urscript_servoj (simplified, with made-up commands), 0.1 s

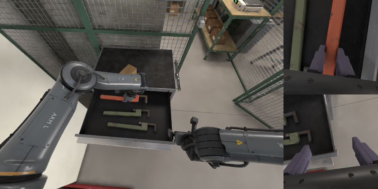R joints 110 33 -126 140 -61 -32 1, 377 -152 179, 42 6 -91, 15 -99 0, 94. L joints 93 7 -133 70 -73 4 72, 553 223 76, 4 43 -90, 99 13 10, 28. Torso joints 528. Base. Head 14 60. Camera 224 16 774, 48 12 -87, 24 -97 0
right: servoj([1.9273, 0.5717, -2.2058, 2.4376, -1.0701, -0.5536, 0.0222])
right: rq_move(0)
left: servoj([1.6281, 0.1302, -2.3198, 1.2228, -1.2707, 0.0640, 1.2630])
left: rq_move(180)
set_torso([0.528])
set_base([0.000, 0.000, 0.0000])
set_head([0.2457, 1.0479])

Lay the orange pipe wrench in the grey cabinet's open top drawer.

right: servoj([1.7825, 0.4840, -2.1857, 2.4385, -1.1265, -0.6502, 0.1253])
left: servoj([1.5540, 0.0896, -2.3423, 1.0901, -1.2482, 0.1022, 1.2215])
left: rq_move(255)
set_torso([0.529])
set_base([0.000, 0.000, 0.0001])
set_head([0.2468, 1.0475])
